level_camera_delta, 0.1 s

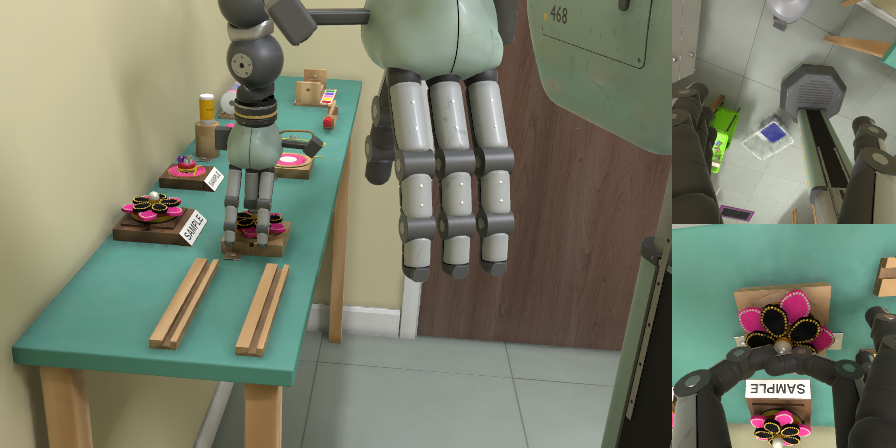R -100 440 1068, 0 100 8, -9 8 -99, 0, tips 0 -15 129, 23 78 145, 0 -7 117, -23 78 145. L 57 177 462, 0 100 0, -24 0 97, 126, tips 0 76 145, 23 -74 147, 0 -74 147, -23 -74 147. Base. Camera 488, 2 39 92, 100 -4 0

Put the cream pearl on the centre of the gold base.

R500498498500500500500t500516491i500504498m500498506r500504498 L500500500
